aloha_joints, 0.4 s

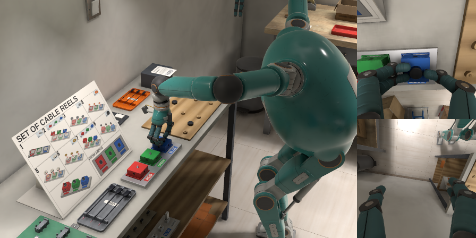R joints -61 99 115 97 110 -115 -75, 334 -508 275, 0 0 -100, 0 100 0, 126, tips 0 -75 146, 12 74 147, -12 74 147. L joints 126 94 -109 105 -78 71 -75, 487 381 40, 1 1 -100, -31 -95 -1, 25, tips 0 22 129, 12 -19 130, -12 -21 131. Torso joints 375. Base. Camera 58 1808 1058, 21 -82 -53, -97 -25 0
[2.198, 1.634, -1.905, 1.840, -1.360, 1.241, -1.304, 0.20, 0.000, 0.022, 0.129, 0.012, -0.019, 0.130, -0.012, -0.021, 0.131, -1.060, 1.721, 2.011, 1.694, 1.922, -2.009, -1.316, 1.00, 0.000, -0.075, 0.146, 0.012, 0.074, 0.147, -0.012, 0.074, 0.147, 0.375, 0.000, 0.000, 0.000]

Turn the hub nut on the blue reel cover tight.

[2.211, 1.623, -1.893, 1.851, -1.355, 1.258, -1.257, 0.22, 0.000, 0.023, 0.129, 0.012, -0.021, 0.130, -0.012, -0.023, 0.131, -1.061, 1.721, 2.010, 1.693, 1.921, -2.008, -1.317, 1.00, 0.000, -0.075, 0.146, 0.012, 0.074, 0.147, -0.012, 0.074, 0.147, 0.375, 0.000, 0.000, 0.000]
